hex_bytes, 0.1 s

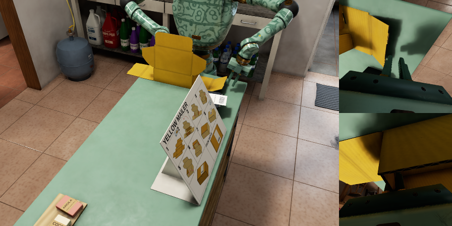R -62 927 1435, -14 90 -41, 94 0 -33, 3. L 331 897 1298, -31 94 -11, 90 26 -35, 18. Base. Camera 950, 1 65 76, 100 -1 0

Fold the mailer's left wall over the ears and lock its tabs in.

800800800800800800FFF800800800800800800D60800800800
